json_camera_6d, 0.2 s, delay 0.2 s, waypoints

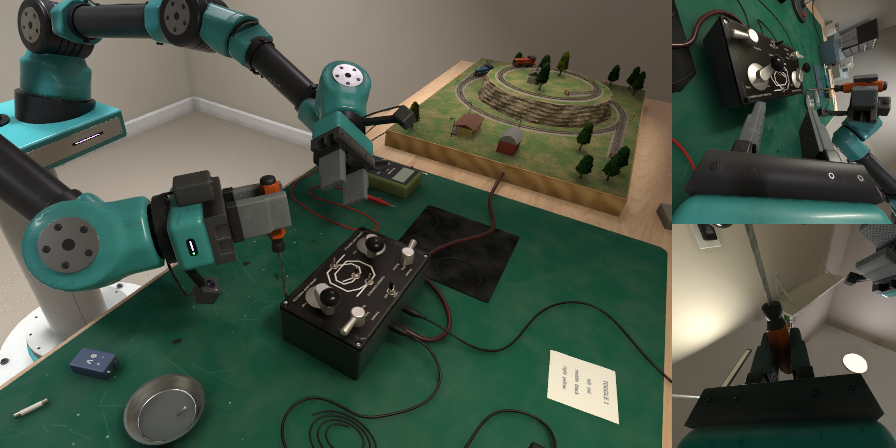R -64 -20 473, 95 -22 20, -29 -46 84, 17. L 12 -53 650, 1 87 -50, -60 -40 -70, 44. Camera 465, 4 -80 -60
{"right": {"position": [-0.064, -0.020, 0.473], "rotation": [0.095, 0.861, 0.499, -0.285, -0.456, 0.843], "gripper": 0.017}, "left": {"position": [0.012, -0.053, 0.650], "rotation": [0.802, -0.302, -0.515, -0.597, -0.395, -0.698], "gripper": 0.044}}

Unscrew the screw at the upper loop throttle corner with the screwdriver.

{"right": {"position": [-0.064, -0.016, 0.467], "rotation": [0.081, 0.848, 0.523, 0.297, -0.522, 0.800], "gripper": 0.000}, "left": {"position": [0.012, -0.052, 0.649], "rotation": [0.802, -0.302, -0.515, -0.597, -0.396, -0.698], "gripper": 0.044}}
